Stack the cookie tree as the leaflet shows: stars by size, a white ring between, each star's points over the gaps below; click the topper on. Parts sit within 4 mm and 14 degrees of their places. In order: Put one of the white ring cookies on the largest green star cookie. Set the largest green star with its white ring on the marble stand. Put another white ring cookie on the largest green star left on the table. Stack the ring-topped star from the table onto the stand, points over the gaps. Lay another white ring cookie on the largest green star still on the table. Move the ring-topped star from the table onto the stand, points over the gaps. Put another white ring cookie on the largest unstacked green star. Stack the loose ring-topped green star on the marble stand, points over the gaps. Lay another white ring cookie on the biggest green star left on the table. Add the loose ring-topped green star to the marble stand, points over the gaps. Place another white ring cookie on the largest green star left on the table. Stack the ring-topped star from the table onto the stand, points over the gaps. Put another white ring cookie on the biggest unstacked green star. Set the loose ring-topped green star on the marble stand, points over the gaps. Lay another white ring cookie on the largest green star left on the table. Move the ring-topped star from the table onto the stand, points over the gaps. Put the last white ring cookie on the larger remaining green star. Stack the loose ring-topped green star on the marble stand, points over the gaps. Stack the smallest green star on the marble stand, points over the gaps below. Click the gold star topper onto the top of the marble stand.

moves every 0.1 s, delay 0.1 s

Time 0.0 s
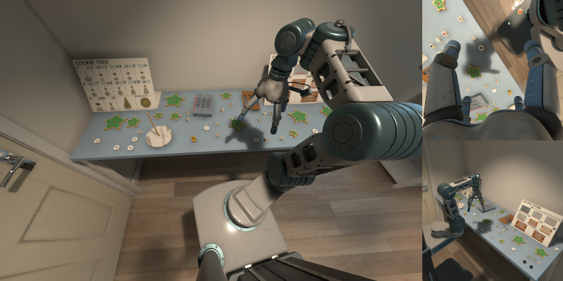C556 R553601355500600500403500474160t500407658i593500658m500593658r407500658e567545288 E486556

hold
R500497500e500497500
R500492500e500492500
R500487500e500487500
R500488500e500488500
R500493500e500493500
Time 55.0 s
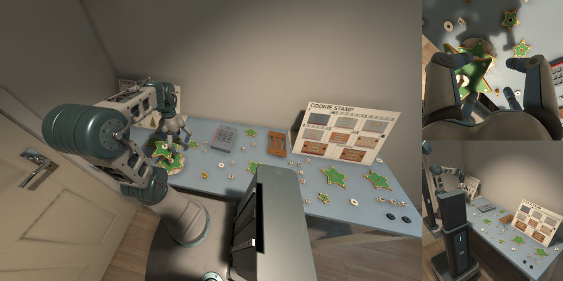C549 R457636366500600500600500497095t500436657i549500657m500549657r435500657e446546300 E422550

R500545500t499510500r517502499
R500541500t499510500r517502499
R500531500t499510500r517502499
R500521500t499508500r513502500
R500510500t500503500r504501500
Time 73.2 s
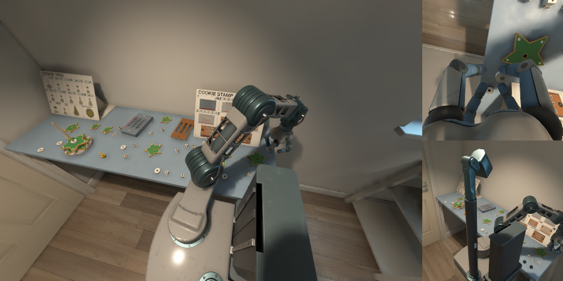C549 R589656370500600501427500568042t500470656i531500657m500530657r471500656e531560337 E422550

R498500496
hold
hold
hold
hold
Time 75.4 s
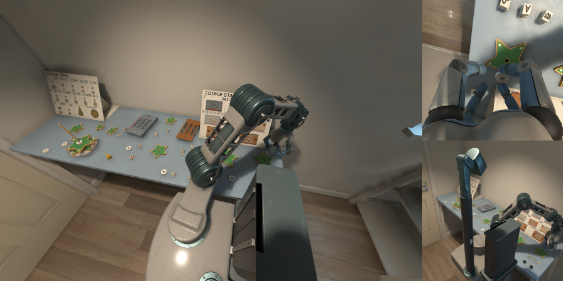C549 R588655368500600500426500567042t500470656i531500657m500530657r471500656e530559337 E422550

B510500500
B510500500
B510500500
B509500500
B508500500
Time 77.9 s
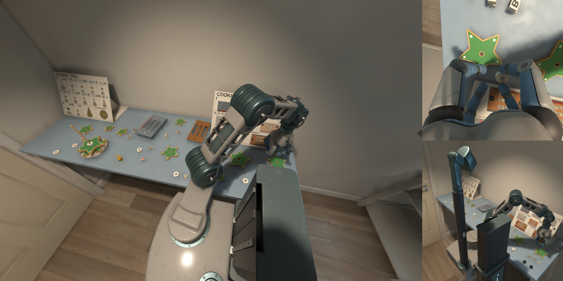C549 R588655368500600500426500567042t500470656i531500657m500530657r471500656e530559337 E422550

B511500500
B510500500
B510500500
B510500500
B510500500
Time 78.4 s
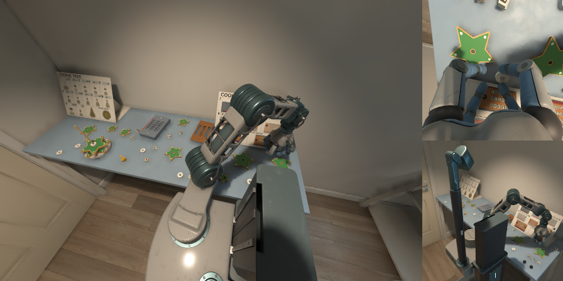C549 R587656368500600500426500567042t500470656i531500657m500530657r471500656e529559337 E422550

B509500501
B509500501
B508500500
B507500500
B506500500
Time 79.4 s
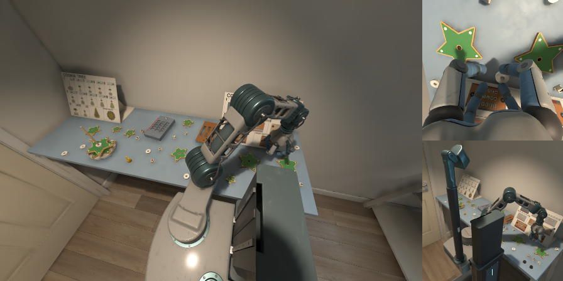C549 R587656368500600500426500567042t500470656i531500657m500530657r471500656e530559337 E422550

B501500500
hold
B502500500
B503500500
B505500500
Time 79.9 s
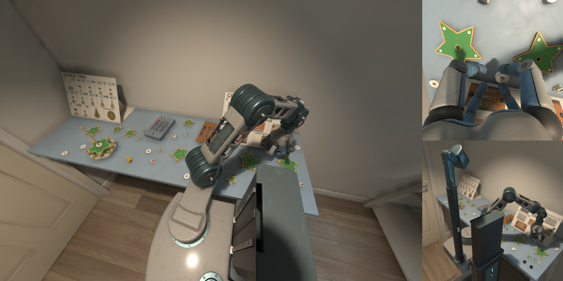C549 R587656368500600500426500567042t500470656i531500657m500530657r471500656e530559337 E422550

B506500501
B506500501
B507500500
B508500500
B509500500
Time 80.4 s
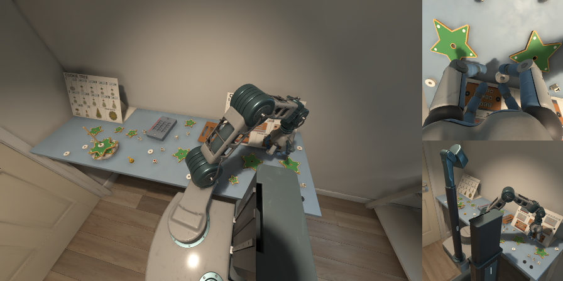C549 R587656368500600500426500567042t500470656i531500657m500530657r471500656e530559337 E422550

B509500501
B510500500
B510500500
B510500500
B510500501
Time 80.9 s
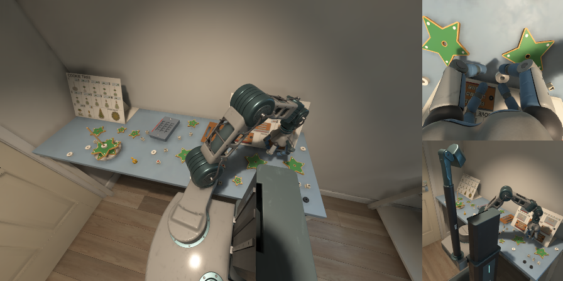C549 R588655368500600500426500567042t500470656i531500657m500530657r471500656e530559337 E422550

B510500501
B510500500
B510500500
B509500500
B508500500
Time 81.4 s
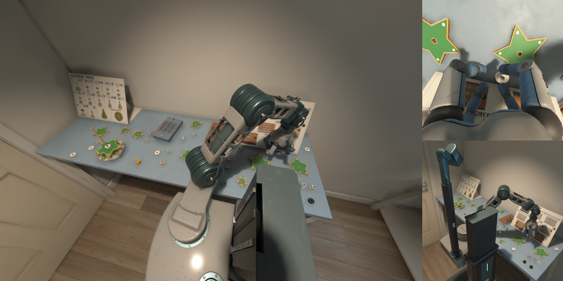C549 R587656368500600500426500567042t500470656i531500657m500530657r471500656e530559337 E422550

B508500500
B507500500
B506500501
B505500501
B504500500
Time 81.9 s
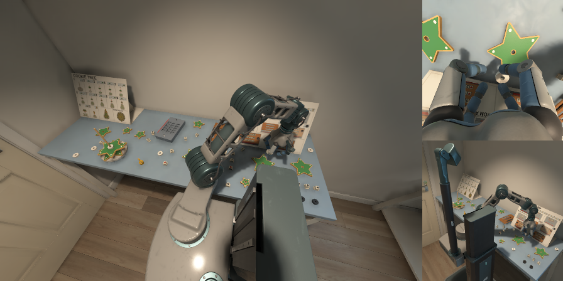C549 R587656368500600500426500567042t500470656i531500657m500530657r471500656e530559337 E422550

B503500500
hold
B502500500
B508500500
B518500500
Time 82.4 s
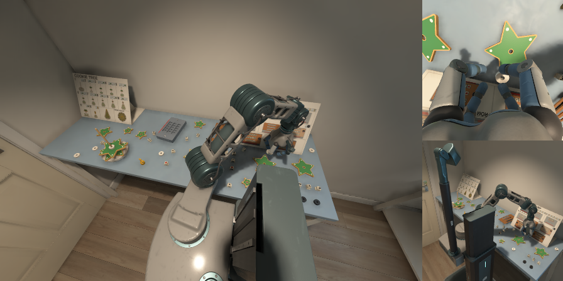C549 R587656368500600500426500567042t500470656i531500657m500530657r471500656e529559337 E422550

B522500501
B514500501
hold
hold
hold
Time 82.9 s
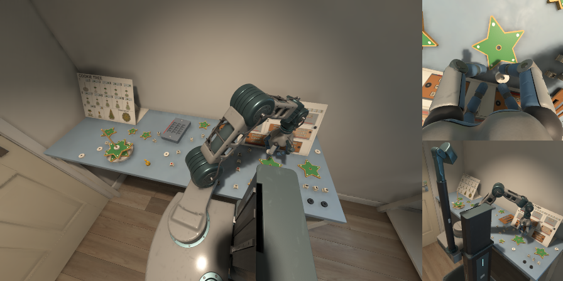C549 R587656368500600500426500567042t500470656i531500657m500530657r471500656e530559337 E422550

hold
hold
hold
hold
hold
hold
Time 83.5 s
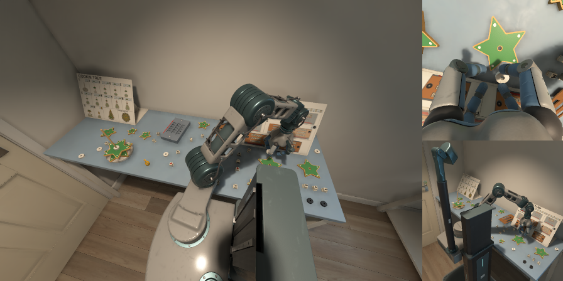C549 R587656368500600500426500567042t500470656i531500657m500530657r471500656e530559337 E422550

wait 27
R501502496
R503509484
R505517467
R504519463
R502513475
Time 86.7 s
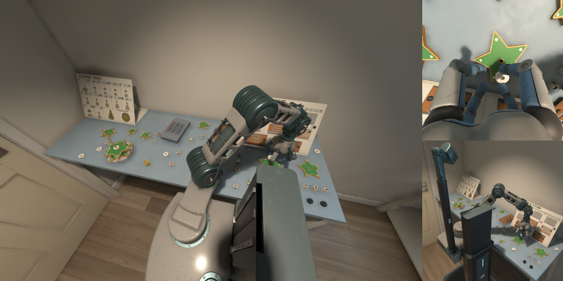C549 R589661358500600500426500567042t500470656i531500657m500530657r471500656e532559334 E422550

R500505491
hold
hold
hold
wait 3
R499504501
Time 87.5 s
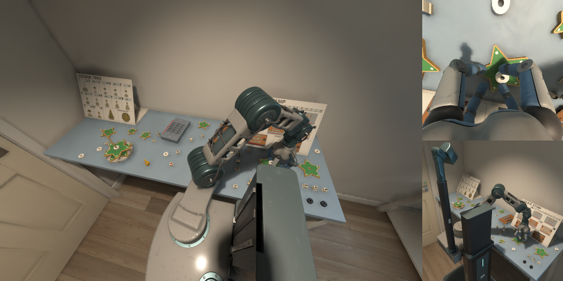C549 R589663354500600500426500567042t500470656i531500657m500530657r471500656e533559332 E422550

R499509501
R499509500
R499507500
hold
R500501500
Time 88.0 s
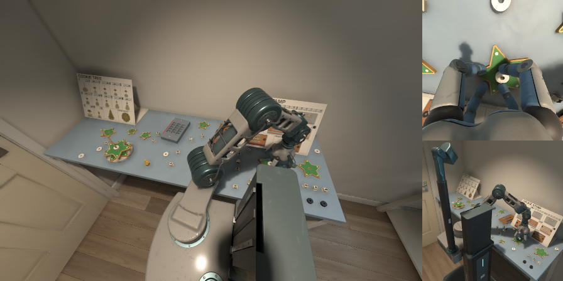C549 R589667355500600500426500567042t500470656i531500657m500530657r471500656e534560333 E422550

Rt500498501i501500500m500501500r498500501
Rt500495501i504500500m500504500r494500501
Rt500493501i507500501m500507501r491500501
hold
hold
hold
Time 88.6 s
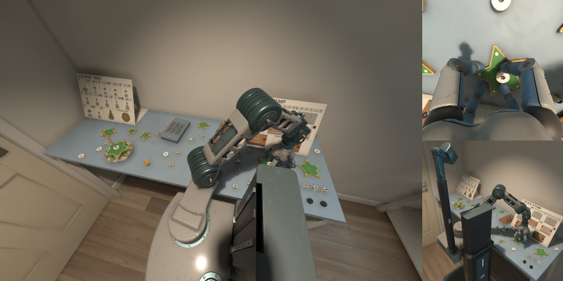C549 R589667354500600500426500567054t500463657i537500657m500536657r463500657e534560333 E422550

hold
R499496500t500494500i506500500m500506500r494500500
R499492500t500482500i518500500m500518500r482500500
R498490500t500471500i529500500m500529500r471500500
R498490500500501500500t500473500i527500500m500528500r473500500
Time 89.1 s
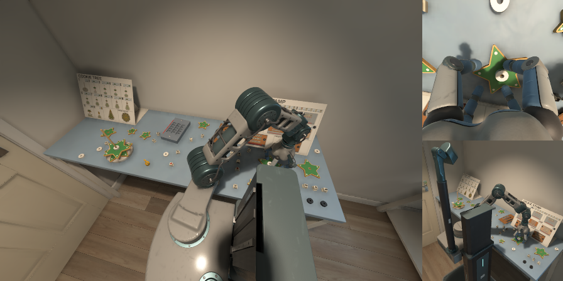C549 R589664355500600500426500567086t500447658i552500658m500551658r448500658e533559332 E422550

R494488500
R490485500500501500500
R487486500
R485488499500501500500
R481491499500501500500
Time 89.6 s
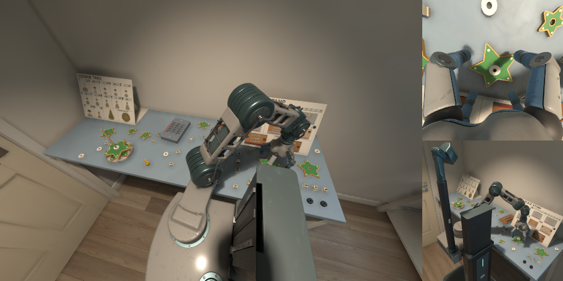C549 R583657354500600500427500568121t500430658i569500658m500570658r430500657e525555331 E422550

R478494500500501500500
R478498500
R480502500500501500500
R481506500
R483508500499501501500
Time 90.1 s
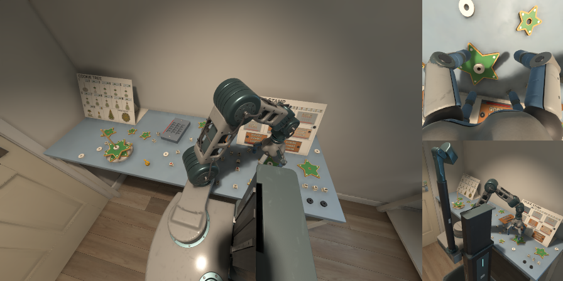C549 R572657354501600501428500569121t500430658i569500658m500570658r430500657e516552330 E422550

R488509500
R494509499500501500500
R497510499
R498509500
R499506501
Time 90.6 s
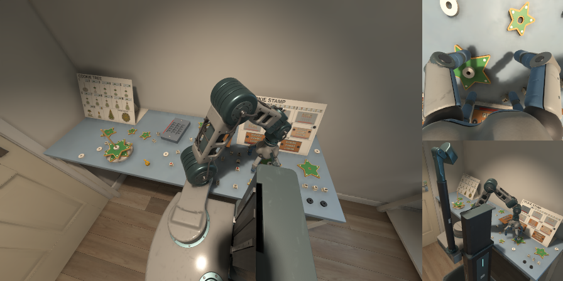C549 R568662354500600500429500571121t500430658i569500658m500570658r430500657e516552331 E422550

hold
hold
hold
R501508500
R501515500
R500515500
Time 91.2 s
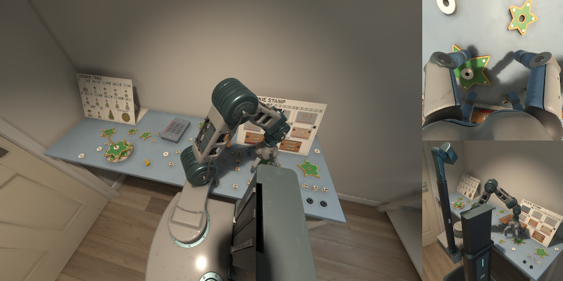C549 R568665354500600500429500570121t500430658i569500658m500570658r430500657e518554332 E422550

R500511499t500504500i497500500m500496500r504500500
R500507499500500501500t500503500i496500500m500495500r506500500
R500505500t500504500i497500500m500496500r503500500
Rt500503500i496500500m500496500r505500500
Rt500507500i491500500m500491500r510500500
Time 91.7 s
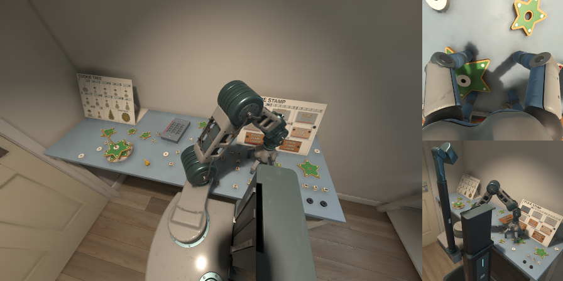C549 R568669354499600500429500570115t500433658i567500658m500566658r434500657e520555333 E422550

Rt500509500i487500500m500488500r513500500
R500502500t500509500i487500500m500487500r514500500
Rt500510499i489500499m500489499r514500499
Rt500511499i491500499m500492499r515500499
Rt500511499
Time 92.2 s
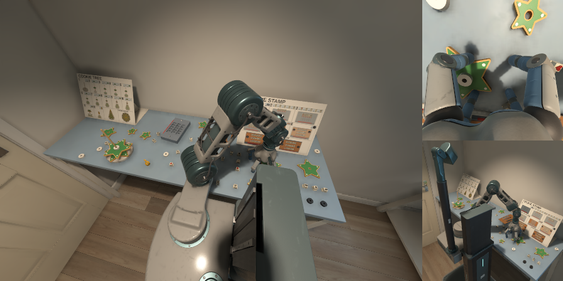C549 R568669354499600500429499570095t500439657i554500657m500553657r440500657e520555333 E422550

Ri498499500m500495500
Ri500499500m500496500r515499499
hold
R499501499
R499499499500500500500i501499500m499500500r515499499
R498493500
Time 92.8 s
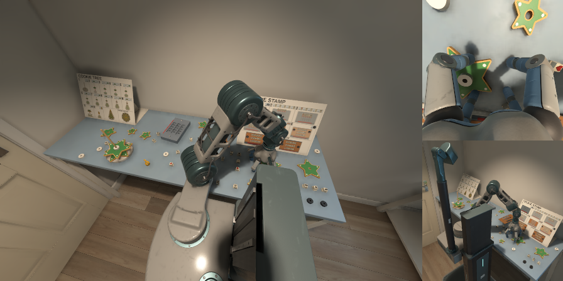C549 R568669354500600500429499570089t500439657i551500657m500547657r440500657e520555333 E422550

R497484501499499500500t500509500i496500500r515499499
R490475504499496500500
R480467507500493500500
R471463510500490500500
R467463511500489500500
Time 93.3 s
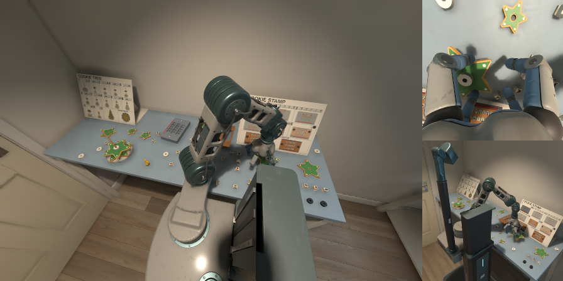C549 R560655357500600500422500563089t500439657i548500657m500548657r440500657e506549330 E422550

R464465512500488500500
R462466513500488500500
R460467513500487501500
R460468513500487501500
R460469512499487501500
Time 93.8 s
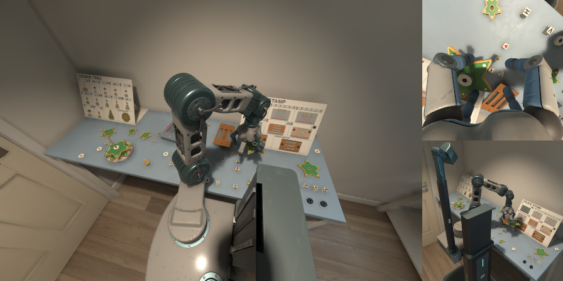C549 R539636363501600501410500543089t500439657i547500657m500548657r440500657e485546323 E422550

R459470512499486501500
R457472513500486501500
R456473512500486500500
R455474512500485500500
R455476512500485501500
